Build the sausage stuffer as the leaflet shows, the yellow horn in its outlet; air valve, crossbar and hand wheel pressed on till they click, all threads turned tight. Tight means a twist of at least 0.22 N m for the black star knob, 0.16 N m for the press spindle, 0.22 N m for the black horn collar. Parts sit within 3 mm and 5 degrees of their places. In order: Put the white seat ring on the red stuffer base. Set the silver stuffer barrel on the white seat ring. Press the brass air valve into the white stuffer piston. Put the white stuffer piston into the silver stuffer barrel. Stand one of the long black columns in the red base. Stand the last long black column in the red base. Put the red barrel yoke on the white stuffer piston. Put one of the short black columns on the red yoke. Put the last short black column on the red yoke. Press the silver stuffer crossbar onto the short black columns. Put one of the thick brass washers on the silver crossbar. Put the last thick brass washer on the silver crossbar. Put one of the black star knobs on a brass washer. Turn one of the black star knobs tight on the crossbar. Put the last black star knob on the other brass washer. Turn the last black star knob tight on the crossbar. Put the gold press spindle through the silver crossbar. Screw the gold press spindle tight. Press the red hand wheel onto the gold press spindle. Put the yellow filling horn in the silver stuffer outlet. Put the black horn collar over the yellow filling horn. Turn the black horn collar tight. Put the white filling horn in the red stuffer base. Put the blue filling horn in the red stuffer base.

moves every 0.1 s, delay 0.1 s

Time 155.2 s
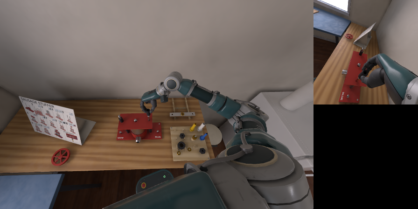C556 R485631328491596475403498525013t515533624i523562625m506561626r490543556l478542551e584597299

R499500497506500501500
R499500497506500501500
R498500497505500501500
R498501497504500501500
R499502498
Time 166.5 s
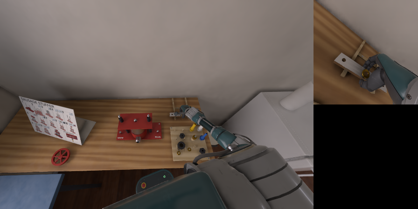C556 R549704363498600502498498600033t515522624i524570625m507570626r490540566l479539559e581618271

Rt500504500i500496500
Rt500506499i499498499m500495498
Rt502520495i499491498m500488496r500500498l500500498
R500499499500501500500t503533488i498483495m500481493r500500497
Rt504536485i498481494m499481492l501500497
Rt504537485i497481494m499480492r500500497
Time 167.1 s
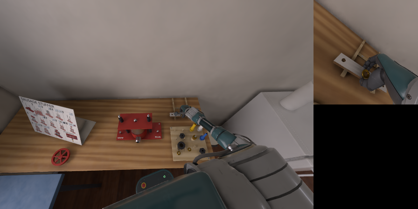C556 R549704363498600502499498600028t515525624i524568625m507568625r490540563l479539558e581618271

Rr500500497l501501498
Rl500500498
Ri498481494r500500497l500500498
R499497499
R499488499r500501497l500501498
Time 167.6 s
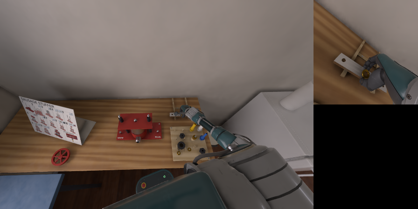C556 R549704363498600501499499600028t515525624i523568625m507568625r490540559l479540554e581618271

R499478498500498500500
R496476494500493500500
R491481489500488500500t504537484r500501498l500501498
R485485484500482500500
R482489479500477500500
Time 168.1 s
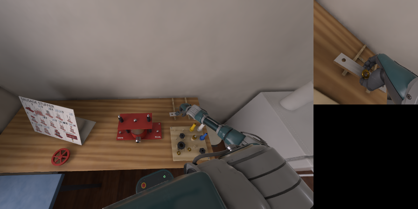C556 R546695360498600501486498599028t515525624i523568625m507568625r490541557l478541552e588613271

R481491478500474500500r500502499
R481492478500474500500
R481491479500475500500
R480490479500475500500
R479486482500474500500
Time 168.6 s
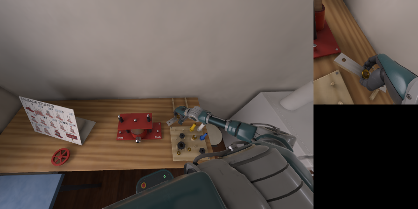C556 R534690348498600501438498579028t515525624i523568625m507568625r490543555l478541551e598598278

R479482484500474500500
R479477486500475501500e503469527
R477473487500475501500e501473523
R476469490500475500500
R474465491500474500500
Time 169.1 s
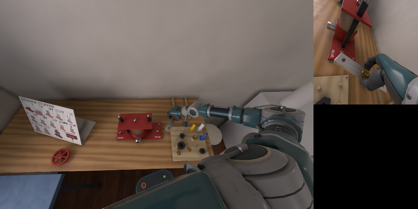C556 R523678341498600501409498542028t515525624i523568625m507568625r490543555l478541551e599584290

R472461493500474500500
R471457496500475500500
R470453498499475500500
R470451499499474500500
R470450500500474501500
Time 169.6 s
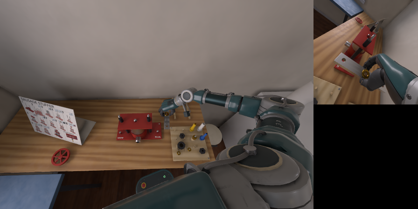C556 R510658339498600500400498500028t515525624i523568625m507568625r490543555l478541551e597582295

R470452501500475500500
R471455500500475500500e475498526
R471459498500474500500e472497527
R471464497500474500500e468499527
R471470495499475499500e466500525
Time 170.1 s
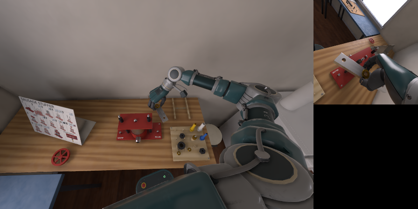C556 R494634338497600500414498449028t515525624i523568625m507568625r490543556l478541551e582581310

R472475493499475499500e464499524
R473480492500475500500
R473486491501475500500
R473491490500475499500
R473497488500475499500
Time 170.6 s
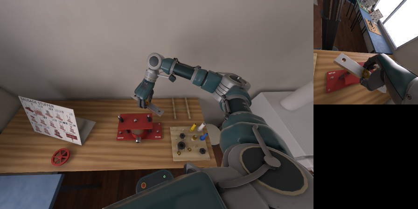C556 R481625335498600500443499418028t515525624i523568625m507568625r490543555l478541551e567581320

R474502487500475500500
R475505486500475500500
R475507486501476499500
R476512487501477499500e461500504
R479517489500480500500e465501502
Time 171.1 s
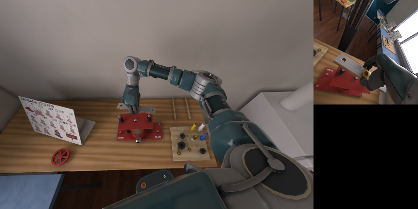C556 R467629328499600500491499400028t515525624i523568625m507568625r490543555l478541551e541582326

R487517493500488500500
R496515497
R500508498
R500502498
hold
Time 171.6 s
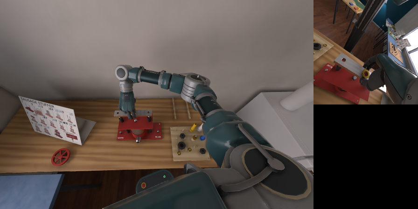C556 R464636327499600499502499400028t515525624i523568625m507568625r490543556l478541551e535584325

hold
hold
hold
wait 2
R500500499
R500502498500499501500
